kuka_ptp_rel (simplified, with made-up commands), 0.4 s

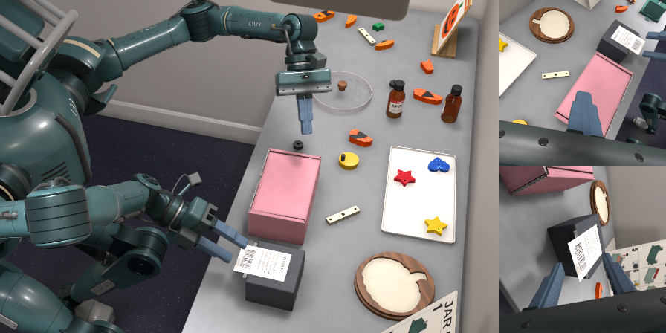R joints 128 17 -130 127 -137 73 38, 493 -77 86, 87 -3 -49, 49 -1 87, 55. L joints 97 49 -77 77 -63 76 -38, 577 199 180, 25 -62 -74, -93 -37 0, 0. Torso joints 129. Base. Camera 720 -854 1127, -17 68 -71, 97 25 1

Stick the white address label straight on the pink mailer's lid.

R: PTP_REL {A1 -0.61, A2 -0.59, A3 -1.37, A4 -1.90, A5 -1.04, A6 -1.71, A7 0.23}
